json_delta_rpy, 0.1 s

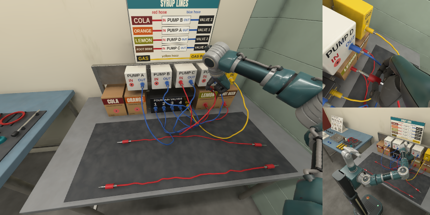R 623 -326 228, 25 17 -95, 1 -99 -17, 4, tips 18 34 106, 18 59 108, 6 45 62, -10 43 56, -22 42 51. Base. Head -6 41. Camera 136 -12 568, 75 -8 -66, -10 -99 0

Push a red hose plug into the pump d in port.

{"arm": {"position": {"x": 8.6, "y": 0.4, "z": -1.2}, "rotation": {"roll": 0.1, "pitch": 0.3, "yaw": 0.5}, "grip": 0.00}}
